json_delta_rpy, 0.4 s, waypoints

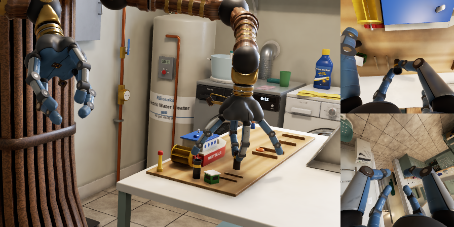R 566 -543 278, 63 -39 -67, 74 3 68, 56, tips 0 -38 179, 38 0 179, 0 38 179, -38 0 179. L 709 47 68, 0 0 -100, -66 75 0, 17, tips 0 18 179, 132 0 168, 0 -19 179, -132 0 167. Base. Camera 1259 -1305 498, -49 84 -22, 86 52 6

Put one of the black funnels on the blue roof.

{"right": {"position": {"x": -0.2, "y": 0.0, "z": 0.3}, "index": {"index_x": -0.1, "index_y": 0.0, "index_z": -0.1}, "middle": {"middle_x": 0.0, "middle_y": 0.1, "middle_z": 0.0}, "ring": {"ring_x": 0.2, "ring_y": 0.0, "ring_z": 0.0}}, "left": {"position": {"x": -23.0, "y": 13.6, "z": 44.2}, "rotation": {"roll": 0.1, "pitch": -0.1, "yaw": 23.9}, "grip": 0.01, "thumb": {"thumb_x": 0.0, "thumb_y": -9.2, "thumb_z": -5.1}, "index": {"index_x": -12.9, "index_y": 0.0, "index_z": 7.2}, "middle": {"middle_x": -0.1, "middle_y": 13.9, "middle_z": -8.1}, "ring": {"ring_x": 11.2, "ring_y": 0.0, "ring_z": 6.6}}, "base": {"forward": 0.0, "left": -0.1, "turn_left": 0.0}}
